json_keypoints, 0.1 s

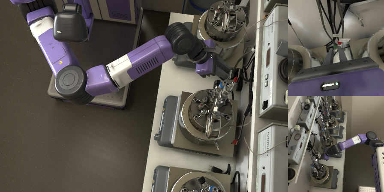R 447 700 166, 0 70 -72, 100 0 0, 20. Camera 895 498 1145, -31 -6 -95, -16 99 -1
{"arm": {"points": [446.4, 616.5, 252.3, 426.7, 700.1, 166.1, 466.6, 700.1, 166.3]}}

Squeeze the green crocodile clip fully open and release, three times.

{"arm": {"points": [446.2, 616.7, 252.5, 436.5, 700.3, 166.4, 456.5, 700.3, 166.5]}}
